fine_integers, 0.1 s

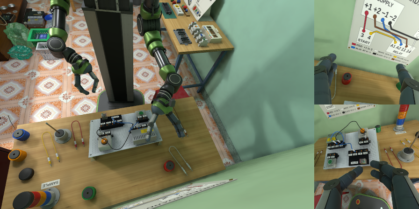R 287 -92 172, 77 27 -58, 24 -96 -13, 16, tips 0 -17 146, 12 16 147, -12 16 146. L 559 243 252, 96 7 -28, 14 -96 25, 126, tips 0 75 145, 12 -74 146, -12 -73 147. Base. Camera 733 119 801, -49 16 -86, 9 99 13
28740,-9165,17211,-25994,-2349,-13016,1558,0,-1679,14557,1151,1625,14665,-1151,1553,14635,55875,24260,25170,23875,4025,18161,12610,0,7546,14537,1151,-7364,14648,-1152,-7345,14690,0,0,0

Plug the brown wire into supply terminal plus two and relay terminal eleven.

28762,-9153,19793,-25974,-2354,-13021,1603,0,-1752,14558,1152,1671,14683,-1151,1564,14633,55900,24270,27841,23872,4030,18158,12610,0,7539,14569,1152,-7378,14654,-1152,-7359,14670,11,5,1
